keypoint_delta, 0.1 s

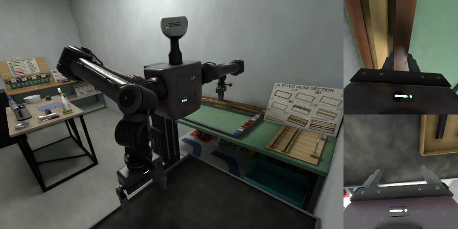R -105 398 342, 0 100 0, -73 0 -69, 110. L 411 546 1500, 0 100 0, -72 0 -69, 38. Base. Camera 1441, -4 40 91, 100 9 0

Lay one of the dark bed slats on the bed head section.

R500500499500500501500501501 L458500459524499524472500474 B500500500
